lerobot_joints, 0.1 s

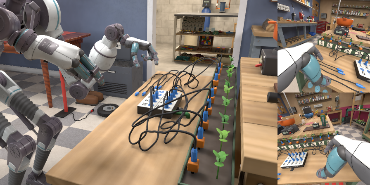R joints 61 65 -9 124 68 -65 67, 702 -296 196, 17 62 -76, 97 -25 1, 50, tips 21 9 154, 21 106 155, 9 55 93. L joints 46 14 10 137 17 -91 53, 678 274 95, 46 -46 -76, -78 -62 -10, 50, tips 21 -10 153, 21 -106 155, 9 -54 93. Torso joints 284. Base. Camera 1084 -856 409, -35 86 -37, 93 37 0
{"right_j1.pos": 60.6, "right_j2.pos": 64.7, "right_j3.pos": -8.7, "right_j4.pos": 123.9, "right_j5.pos": 68.1, "right_j6.pos": -65.3, "right_j7.pos": 66.9, "right_grip.pos": 42, "right_thumb_x.pos": 21.4, "right_thumb_y.pos": 9.4, "right_thumb_z.pos": 153.6, "right_index_x.pos": 21.4, "right_index_y.pos": 106.0, "right_index_z.pos": 154.8, "right_middle_x.pos": 8.6, "right_middle_y.pos": 54.5, "right_middle_z.pos": 92.9, "left_j1.pos": 46.2, "left_j2.pos": 13.7, "left_j3.pos": 10.3, "left_j4.pos": 137.2, "left_j5.pos": 16.5, "left_j6.pos": -91.4, "left_j7.pos": 53.2, "left_grip.pos": 42, "left_thumb_x.pos": 21.4, "left_thumb_y.pos": -9.8, "left_thumb_z.pos": 153.1, "left_index_x.pos": 21.2, "left_index_y.pos": -106.2, "left_index_z.pos": 154.8, "left_middle_x.pos": 8.6, "left_middle_y.pos": -54.5, "left_middle_z.pos": 92.8, "t1.pos": 284.1, "forward.pos": 0.0, "left.pos": 0.0, "turn_left.pos": 0.0}

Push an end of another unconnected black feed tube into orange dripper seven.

{"right_j1.pos": 60.6, "right_j2.pos": 64.7, "right_j3.pos": -8.7, "right_j4.pos": 123.9, "right_j5.pos": 68.1, "right_j6.pos": -65.3, "right_j7.pos": 66.9, "right_grip.pos": 42, "right_thumb_x.pos": 21.9, "right_thumb_y.pos": 9.0, "right_thumb_z.pos": 153.2, "right_index_x.pos": 21.5, "right_index_y.pos": 105.9, "right_index_z.pos": 154.8, "right_middle_x.pos": 8.6, "right_middle_y.pos": 54.6, "right_middle_z.pos": 92.3, "left_j1.pos": 48.6, "left_j2.pos": 12.5, "left_j3.pos": 12.1, "left_j4.pos": 135.8, "left_j5.pos": 14.7, "left_j6.pos": -97.8, "left_j7.pos": 57.8, "left_grip.pos": 42, "left_thumb_x.pos": 21.8, "left_thumb_y.pos": -9.8, "left_thumb_z.pos": 152.5, "left_index_x.pos": 21.3, "left_index_y.pos": -105.9, "left_index_z.pos": 154.9, "left_middle_x.pos": 8.6, "left_middle_y.pos": -54.5, "left_middle_z.pos": 92.2, "t1.pos": 284.0, "forward.pos": -0.1, "left.pos": 0.0, "turn_left.pos": 0.0}
